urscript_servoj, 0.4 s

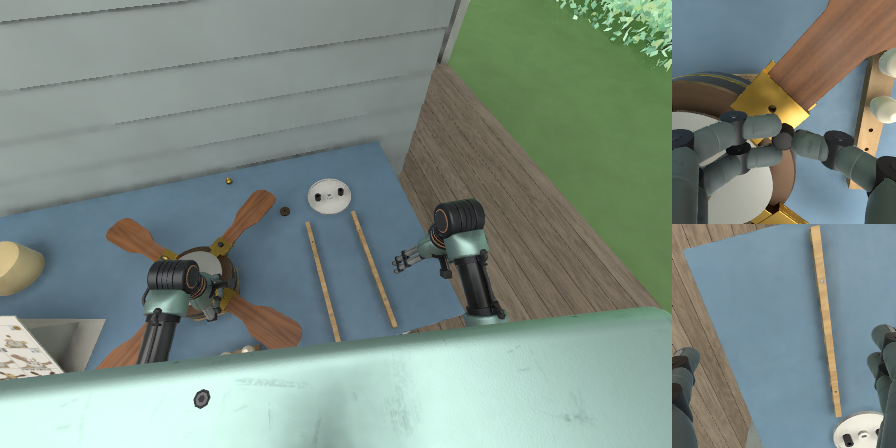R joints -9 10 119 10 -109 -85, 358 -271 246, 0 0 -100, 0 100 0, 126, tips 0 -75 146, 12 74 147, -12 74 147. L joints -17 15 111 13 -90 11, 340 302 171, 6 2 -100, -99 -9 -6, 6, tips 0 14 129, 12 -10 131, -12 -8 131. Torso joints 932. Base. Camera 119 -7 917, 50 -5 -87, -10 -99 0
servoj([-0.1569, 0.1699, 2.0713, 0.1778, -1.9078, -1.4849]) # right
rq_move(0) # right
set_thumb([0.000, -0.075, 0.146]) # right
set_index([0.012, 0.074, 0.147]) # right
set_middle([-0.012, 0.074, 0.147]) # right
servoj([-0.2972, 0.2543, 1.9382, 0.2182, -1.5690, 0.1847]) # left
rq_move(243) # left
set_thumb([0.000, 0.014, 0.129]) # left
set_index([0.012, -0.010, 0.131]) # left
set_middle([-0.012, -0.008, 0.131]) # left
set_torso([0.932])
set_base([0.000, 0.000, 0.0000])

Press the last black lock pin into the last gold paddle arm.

servoj([-0.1580, 0.1703, 2.0724, 0.1786, -1.9078, -1.4844]) # right
servoj([-0.2616, 0.2298, 1.9059, 0.2041, -1.5598, 0.1539]) # left
rq_move(255) # left
set_thumb([0.000, 0.010, 0.127]) # left
set_index([0.012, -0.005, 0.128]) # left
set_middle([-0.012, -0.005, 0.129]) # left
set_base([0.000, 0.000, 0.0001])
